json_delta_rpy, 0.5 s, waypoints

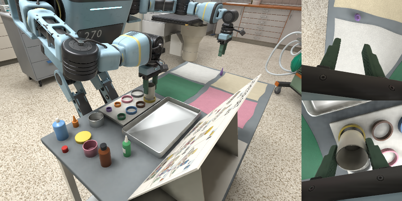R 396 17 74, -1 -1 -100, -2 -100 1, 49. L 514 576 136, 0 0 -100, -1 -100 0, 40. Base. Camera 837 -552 472, -51 67 -54, 78 62 3

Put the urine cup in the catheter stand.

{"right": {"position": {"x": 0.7, "y": -0.1, "z": -8.3}, "rotation": {"roll": 0.0, "pitch": -0.1, "yaw": 0.0}, "grip": 0.42}, "left": {"position": {"x": -0.1, "y": 0.0, "z": -0.1}}, "base": {"forward": -0.1, "left": 0.2, "turn_left": 0.0}}
